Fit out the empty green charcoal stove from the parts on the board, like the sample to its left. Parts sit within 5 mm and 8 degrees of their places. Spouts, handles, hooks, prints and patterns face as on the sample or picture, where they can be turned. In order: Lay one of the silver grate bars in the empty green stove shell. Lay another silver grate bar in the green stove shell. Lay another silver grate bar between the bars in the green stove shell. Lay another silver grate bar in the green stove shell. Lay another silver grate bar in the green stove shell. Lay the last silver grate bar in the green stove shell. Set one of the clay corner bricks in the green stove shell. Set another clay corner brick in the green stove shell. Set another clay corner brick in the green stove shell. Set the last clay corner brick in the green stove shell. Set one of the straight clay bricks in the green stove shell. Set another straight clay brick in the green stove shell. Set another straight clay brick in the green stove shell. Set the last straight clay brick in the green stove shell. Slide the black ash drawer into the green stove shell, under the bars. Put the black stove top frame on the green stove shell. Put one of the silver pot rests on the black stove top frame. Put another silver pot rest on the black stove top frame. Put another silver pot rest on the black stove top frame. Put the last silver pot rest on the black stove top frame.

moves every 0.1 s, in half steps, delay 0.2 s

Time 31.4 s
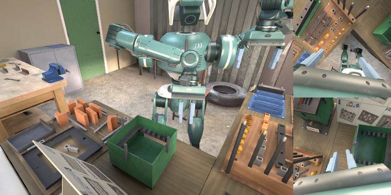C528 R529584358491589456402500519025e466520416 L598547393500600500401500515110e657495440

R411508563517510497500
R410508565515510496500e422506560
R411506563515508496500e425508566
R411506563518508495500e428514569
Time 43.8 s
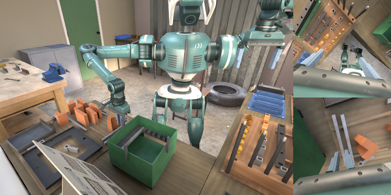C528 R461626409500600500424500565017e418546465 L598547393500600500401500515110e657495440

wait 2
R501510498
R501522498499502502500
R501536498
R501544498
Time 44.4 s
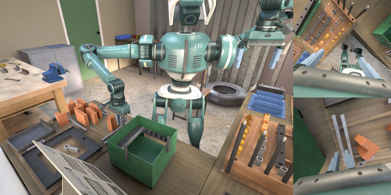C528 R461627409500600499424500565017e418547465 L598547393500600500401500515110e657495440

R500540500
R500530500
R500518500
R500510500
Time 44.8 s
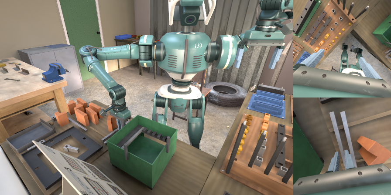C528 R461635408499600499425500566017e419549462 L598547393500600500401500515110e657495440

hold
hold
R500500500500500500483
hold
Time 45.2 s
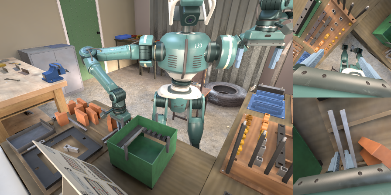C528 R461638408499600499425500566017e419550461 L598547393500600500401500515110e657495440

hold
hold
hold
hold
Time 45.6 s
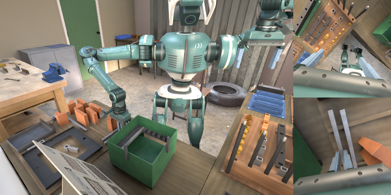C528 R461638408499600499425500566012e419550461 L598547393500600500401500515110e657495440

R500486500
R500468500
R499438497
R501414498
R501396498e498472523
R500392500e499470520
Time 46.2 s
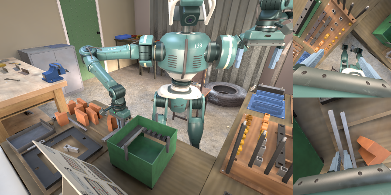C528 R461631408499600499425500566011e418548464 L598547393500600500401500515110e657495440

R498390499
R501392498
R505400494
R512414484502498501500
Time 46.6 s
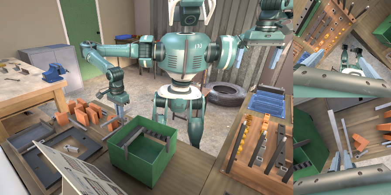C528 R461609408499600499425500566011e418543469 L598547393500600500401500515110e657495440

R530442461502496501500
R549470437500494500500
R562490423500492500500e537464407
R569496418498492499500e548464403
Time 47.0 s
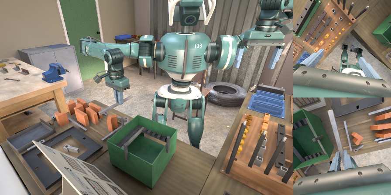C528 R464591405499600500424500565011e419537465 L598547393500600500401500515110e657495440

R570500416498492499500
R567502417498492499500
R563504422498492499500
R556508432497492501500
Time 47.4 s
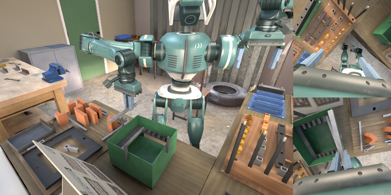C528 R477589390500600500421500561011e429530444 L598547393500600500401500515110e657495440

R538528454
R519550476500498500500
R504554491
R499544497
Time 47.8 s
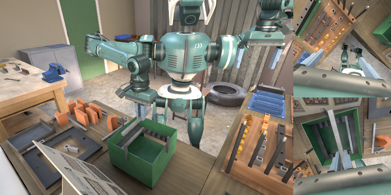C528 R490592374499600500417500556011e440531430 L598547393500600500401500515110e657495440

R500526500
R502514501
R500504500
hold
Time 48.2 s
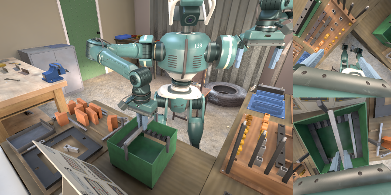C528 R491602373500600500417500556011e441535427 L598547393500600500401500515110e657495440

hold
hold
hold
R498510499497500501500
R498526499
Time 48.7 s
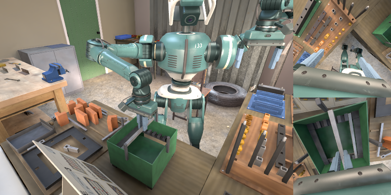C528 R491603373500600500417500556011e441535427 L598547393500600500401500515110e657495440

R499544502e503512495
R500556500500498500500
R500552500
R500540500
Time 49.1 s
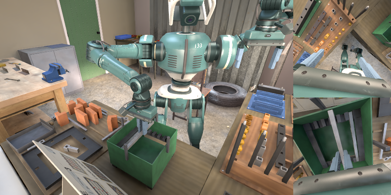C528 R490609373499600499417500556011e441537427 L598547393500600500401500515110e657495440

R500522500
R499512502
hold
hold
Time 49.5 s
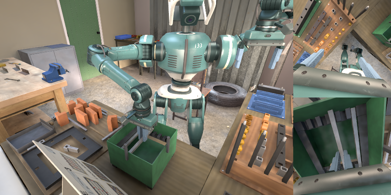C528 R490617373499600499416500555011e441541426 L598547393500600500401500515110e657495440

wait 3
R503506499
R503512499
R502518501
R500518500
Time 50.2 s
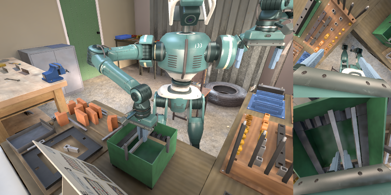C528 R490618373499600499416500555011e441542426 L598547393500600500401500515110e657495440

R500516500
R500512500500500500510
R500504500500500500506
hold
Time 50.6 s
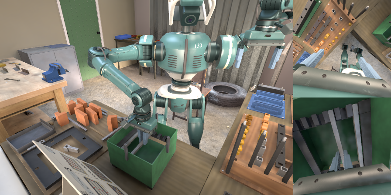C528 R491621373499600499416500555012e442544425 L598547393500600500401500515110e657495440

hold
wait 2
R500484500
R500466500
R500434500
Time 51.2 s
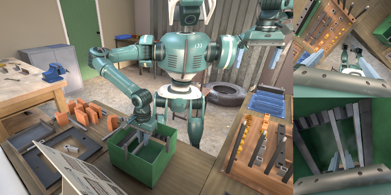C528 R491622373499600499416500555018e442544425 L598547393500600500401500515110e657495440

R500410500
R500394500e498448513
R497398501
R487414509503502499500
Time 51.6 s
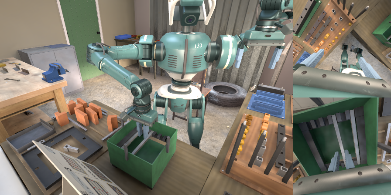C528 R491610373499600499416500555018e441538427 L598547393500600500401500515110e657495440

R471438523503504499504
R447468545505504498500
R426488564506504496500
R415500574507506495500
